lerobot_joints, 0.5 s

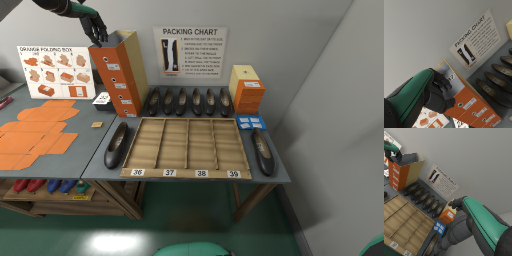R joints 134 29 -73 73 -93 108 -137, 479 -132 613, 0 0 -100, 100 0 0, 96, tips 15 -12 123, 21 106 124, 4 106 125, -13 107 122, -28 104 102. L joints 101 28 -67 35 79 -57 -13, 762 286 379, 26 -2 -96, -93 27 -26, 23, tips 15 -28 124, 21 -66 126, 4 -65 125, -12 -66 122, -28 -68 109. Torso joints 283. Base. Head -5 41. Camera 121 -7 539, 70 -6 -71, -8 -100 1
{"right_j1.pos": 134.3, "right_j2.pos": 29.3, "right_j3.pos": -72.9, "right_j4.pos": 72.8, "right_j5.pos": -93.4, "right_j6.pos": 108.1, "right_j7.pos": -136.7, "right_grip.pos": 100, "right_thumb_x.pos": 14.9, "right_thumb_y.pos": -12.0, "right_thumb_z.pos": 123.1, "right_index_x.pos": 21.1, "right_index_y.pos": 105.7, "right_index_z.pos": 124.2, "right_middle_x.pos": 3.9, "right_middle_y.pos": 106.3, "right_middle_z.pos": 125.3, "right_ring_x.pos": -12.6, "right_ring_y.pos": 106.7, "right_ring_z.pos": 121.6, "right_little_x.pos": -28.2, "right_little_y.pos": 104.4, "right_little_z.pos": 102.2, "left_j1.pos": 101.1, "left_j2.pos": 27.6, "left_j3.pos": -67.1, "left_j4.pos": 34.6, "left_j5.pos": 79.1, "left_j6.pos": -57.4, "left_j7.pos": -12.8, "left_grip.pos": 24, "left_thumb_x.pos": 15.3, "left_thumb_y.pos": -27.8, "left_thumb_z.pos": 124.5, "left_index_x.pos": 20.9, "left_index_y.pos": -65.9, "left_index_z.pos": 125.6, "left_middle_x.pos": 4.2, "left_middle_y.pos": -65.1, "left_middle_z.pos": 125.4, "left_ring_x.pos": -12.4, "left_ring_y.pos": -66.0, "left_ring_z.pos": 121.7, "left_little_x.pos": -27.9, "left_little_y.pos": -68.3, "left_little_z.pos": 109.3, "t1.pos": 282.7, "forward.pos": 0.0, "left.pos": 0.0, "turn_left.pos": 0.0, "pan.pos": -4.6, "tilt.pos": 40.7}

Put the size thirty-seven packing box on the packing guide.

{"right_j1.pos": 134.1, "right_j2.pos": 29.5, "right_j3.pos": -73.0, "right_j4.pos": 73.1, "right_j5.pos": -93.4, "right_j6.pos": 108.0, "right_j7.pos": -136.6, "right_grip.pos": 100, "right_thumb_x.pos": 14.9, "right_thumb_y.pos": -12.0, "right_thumb_z.pos": 123.1, "right_index_x.pos": 21.1, "right_index_y.pos": 105.6, "right_index_z.pos": 124.2, "right_middle_x.pos": 3.9, "right_middle_y.pos": 106.3, "right_middle_z.pos": 125.3, "right_ring_x.pos": -12.6, "right_ring_y.pos": 106.7, "right_ring_z.pos": 121.6, "right_little_x.pos": -28.2, "right_little_y.pos": 104.3, "right_little_z.pos": 102.2, "left_j1.pos": 93.7, "left_j2.pos": 32.0, "left_j3.pos": -67.7, "left_j4.pos": 43.4, "left_j5.pos": 77.8, "left_j6.pos": -52.1, "left_j7.pos": -9.1, "left_grip.pos": 5, "left_thumb_x.pos": 15.4, "left_thumb_y.pos": -36.8, "left_thumb_z.pos": 124.5, "left_index_x.pos": 20.9, "left_index_y.pos": -54.5, "left_index_z.pos": 125.7, "left_middle_x.pos": 4.2, "left_middle_y.pos": -55.5, "left_middle_z.pos": 125.5, "left_ring_x.pos": -12.4, "left_ring_y.pos": -56.4, "left_ring_z.pos": 121.7, "left_little_x.pos": -27.1, "left_little_y.pos": -57.1, "left_little_z.pos": 109.3, "t1.pos": 283.8, "forward.pos": 0.0, "left.pos": 0.0, "turn_left.pos": 0.0, "pan.pos": -4.5, "tilt.pos": 40.7}
